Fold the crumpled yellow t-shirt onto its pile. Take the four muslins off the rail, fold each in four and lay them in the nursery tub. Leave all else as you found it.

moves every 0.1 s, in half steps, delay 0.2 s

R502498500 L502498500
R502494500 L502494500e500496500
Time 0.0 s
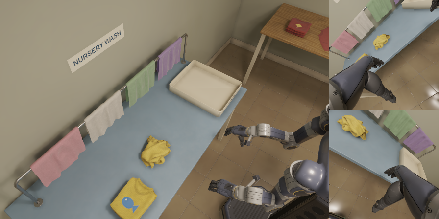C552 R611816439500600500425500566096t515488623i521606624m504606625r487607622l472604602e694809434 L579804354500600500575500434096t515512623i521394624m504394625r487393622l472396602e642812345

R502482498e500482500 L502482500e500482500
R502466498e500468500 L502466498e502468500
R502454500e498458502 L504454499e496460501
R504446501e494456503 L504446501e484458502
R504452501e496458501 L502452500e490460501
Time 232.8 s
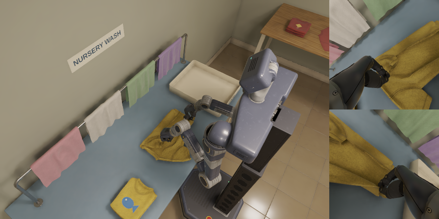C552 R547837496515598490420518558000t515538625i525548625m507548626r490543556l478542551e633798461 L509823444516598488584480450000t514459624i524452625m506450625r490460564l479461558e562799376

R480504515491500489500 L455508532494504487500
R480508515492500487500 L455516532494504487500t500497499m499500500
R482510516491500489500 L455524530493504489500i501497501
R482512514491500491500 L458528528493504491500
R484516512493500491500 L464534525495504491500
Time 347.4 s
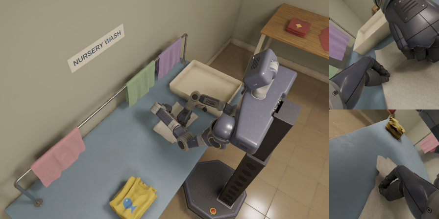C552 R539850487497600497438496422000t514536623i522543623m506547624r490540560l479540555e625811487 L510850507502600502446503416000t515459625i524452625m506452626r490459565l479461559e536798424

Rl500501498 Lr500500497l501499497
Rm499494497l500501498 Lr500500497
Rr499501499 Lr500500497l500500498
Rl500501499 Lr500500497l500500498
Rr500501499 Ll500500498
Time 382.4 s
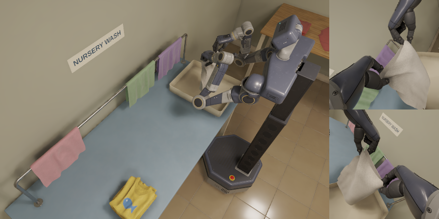C552 R593759579473596499404473496000t515538625i524550625m507551625r490543556l478542551e652789597 L571759548477595519534526410000t514465625i523451625m509450626r490457556l478458551e560780485

R539536524500498502500e585532496 L540536520492506525500e502496514
R539536522500500502500e579532483 L540536520490506525500
R539534522500500502500e562536464 L542536520490506525500
R539534522500500502500e547538452 L542536520492504525500
R535532521500500502500e537534451 L538534517493504523500
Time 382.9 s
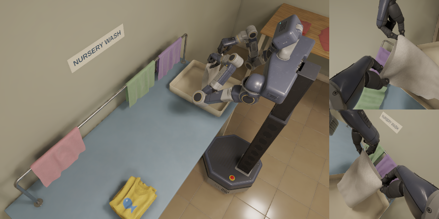C552 R603769586470595498405470496000t514541624i524550626m507547623r490543556l478542551e673798593 L581769554455588512524525406000t514465625i523451625m509450626r490457556l478458551e560777490

R522518513502500502500e520520470 L523520509496504516500
hold
hold
hold
hold
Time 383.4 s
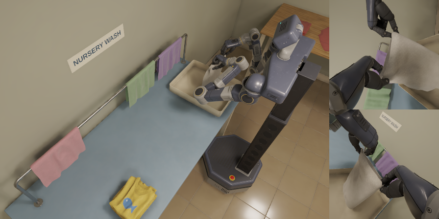C552 R608773589469595499405469496000t514540624i524550626m507547623r490543556l478542551e678803586 L586773557445583510519524405000t514465625i523451625m509450626r490457556l478458551e561776494

hold
hold
hold
hold
hold
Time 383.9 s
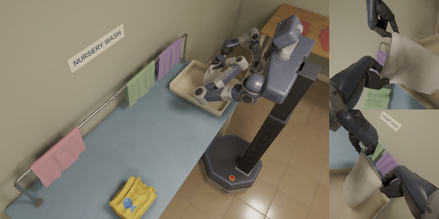C552 R608773589469595499405469496000t514540624i524550626m507547623r490543556l478542551e678802586 L586773557445583510519524405000t514465625i523451625m509450626r490457556l478458551e561777494

hold
R491520505 L491520507
R478540513 L480540515
R471546518 L472546516
R471542518 L469544518500500500500
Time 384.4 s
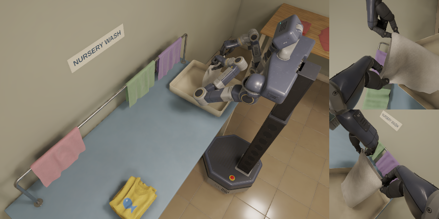C552 R606778591469595499405469496000t514540624i524550626m507547623r490543556l478542551e679805582 L584778559445583510519524405000t514465625i523451625m509450626r490457556l478458551e561779490

R471538518 L469540520
R469536522 L469536522
R466532524 L466532524e496504473
R464530525500500500500 L462530525
R462528527 L460530527
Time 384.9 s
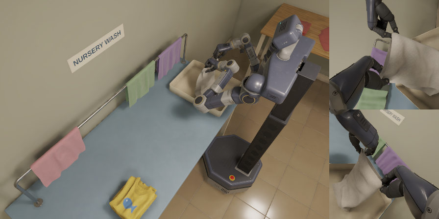C552 R597789597469595498405469496000t514540624i524550626m507547623r490543556l478542551e679807576 L575788565445583510519524405000t514465625i523451625m509450626r490457556l478458551e561783481

R462526527 L460528527
R462526527 L460526527
R460526527 L460526527
R462526525 L460528527
R462528525 L460530527e496496497
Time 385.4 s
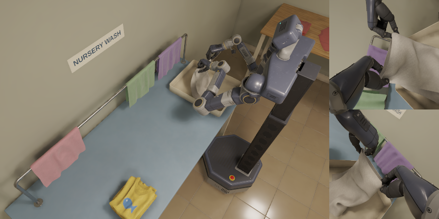C552 R585797605470595498405470496000t514540624i524550626m507547623r490543556l478542551e676806580 L564797573445583510519524405000t514465625i523451625m509450626r490457556l478458551e561784478

R462528525 L460530527e494494499
R464528525 L462528525
R464530525 L462530525
R464530525 L462530525
R464528525 L462530525
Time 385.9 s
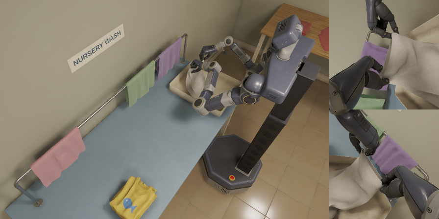C552 R574805612470595498405470495000t514540624i524550626m507547623r490543556l478542551e672803584 L553805581445583510519524405000t514465625i523451625m509450626r490457556l478458551e561783478

R464528525 L462530525
R464530525 L462530525
R464530525 L464530525e498490516
R464530525 L462530525
R467528522 L464528523
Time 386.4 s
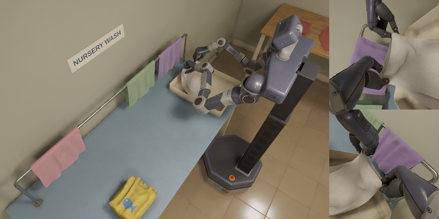C552 R564814620470595498405470496000t514540624i524550626m507547623r490543556l478542551e667800588 L542814588445583510519524405000t514465625i523451625m509450626r490457556l478458551e561782481

R482516514 L480518513
R495502503 L494504503
hold
hold
hold
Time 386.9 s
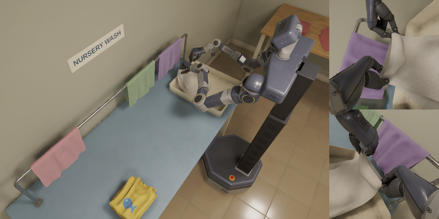C552 R559818623469595498405469496000t514540624i524550626m507547623r490543556l478542551e664798590 L537818592445583510519524405000t514465625i523451625m509450626r490457556l478458551e561782484

hold
R500500498
L498500498
R503498496
hold
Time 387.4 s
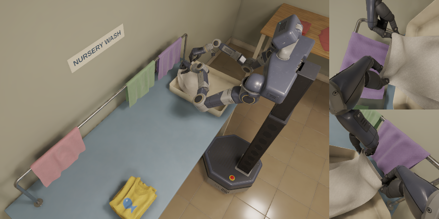C552 R559818623469595498405469496000t514540624i524550626m507547623r490543556l478542551e664798590 L537818592445583510519524405000t514465625i523451625m509450626r490457556l478458551e561782483

hold
hold
hold
R500498498
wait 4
R503494496 L503494496
R511472493 L511470493
R520446489e508494513 L518446488
R522434489 L522434487
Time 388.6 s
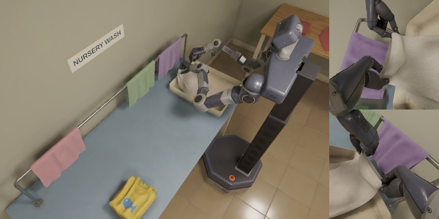C552 R559817623469595498405469496000t514540624i524550626m507547623r490543556l478542551e664798590 L537817592445583510519524405000t514465625i523451625m509450626r490457556l478458551e561781483

R519434491 L520434489e483474506
R515434492 L515434492
R513434494 L513434494
R510434497 L513434496
R508434497 L510434497
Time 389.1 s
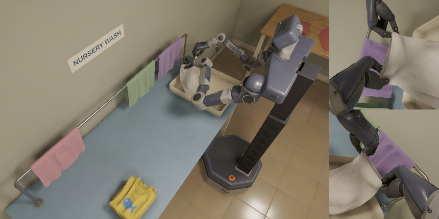C552 R564800621469595499405469496000t514540624i524550626m507547623r490543556l478542551e665795595 L542800590445583510519524405000t514465625i523451625m509450626r490457556l478458551e557775484

R508432497 L508432497e486464516
R508432499 L508432499e485460518
R506430499 L506432499
R504436499 L504436499
R502462498 L502460498
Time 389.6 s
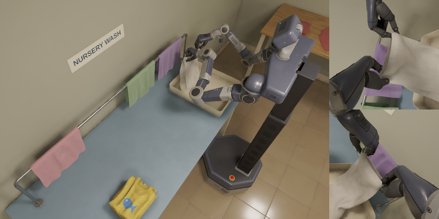C552 R566781621469595498405469496000t514540624i524550626m507547623r490543556l478542551e661788602 L544781590445583510519524405000t514465625i523451625m509450626r490457556l478458551e553766488

R502486498
hold
hold
hold
hold
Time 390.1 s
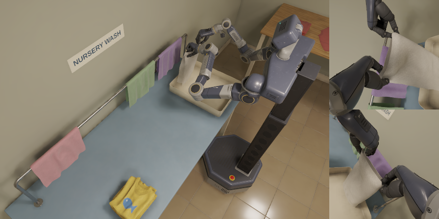C552 R567774621469595498405469496000t514540624i524550626m507547623r490543556l478542551e660785604 L544775590445583510519524405000t514465625i523451625m509450626r490457556l478458551e553764490

hold
hold
hold
hold
hold
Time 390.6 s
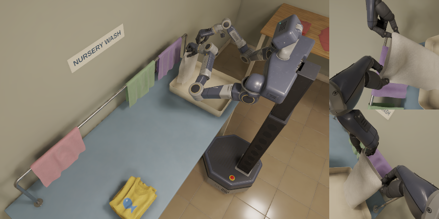C552 R567774621469595498405469496000t514540624i524550626m507547623r490543556l478542551e660785604 L544775590445583510519524405000t514465625i523451625m509450626r490457556l478458551e553764490

R514516488 L516516488
R529534478502500502500 L529532478502502498500
R538534473501500504500 L536534471504502499500
R538528471499500504500 L537528469e505526477
R541524469 L539524469502500500500e505522480
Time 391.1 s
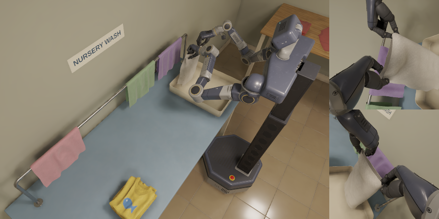C552 R571779618468595499405468496000t514540624i524550626m507547623r490543556l478542551e665792599 L548779587446583511518525405000t514465625i523451625m509450626r490457556l478458551e554769486

R543520470500500502500 L541520467502502500500e507524481
R543520468500500502500 L543520468502502498500e509526481
R545520468500500502500 L543520468502502498500e511524481
R545520468499500504500 L543520468504502499500e513526480
R543522470 L543522468e513526480
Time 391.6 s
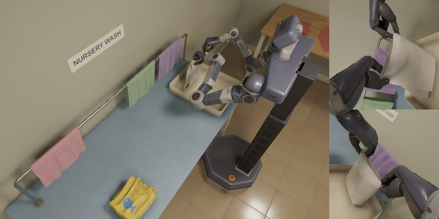C552 R582786610465594499406465496000t514540624i524550626m507547623r490543556l478542551e673802587 L560786579447583514518528406000t514465625i523451625m509450626r490457556l478458551e556776481

R540526471500498502500 L541526467502500500500e515528480
R538528471499498504500 L538528471504502501500e515528476
R538530471499500504500 L536532471504502499500e516528474
R538532471 L536532471
R538534473500500502500 L536534471502502498500
